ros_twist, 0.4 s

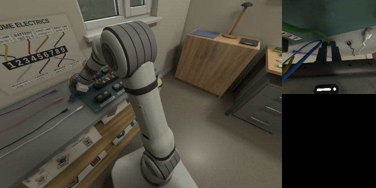R 507 304 819, -6 72 -69, -100 -8 1, 11. Base. Camera -3 116 1245, 63 -29 -71, -42 -91 0

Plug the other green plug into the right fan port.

twist: {linear: {x: 0.011, y: -0.015, z: 0.191}, angular: {x: -0.14, y: -0.24, z: 0.26}}
gripper: {position: 0.000}
cmd_vel: {linear: {x: 0.000, y: 0.000}, angular: {z: 0.000}}
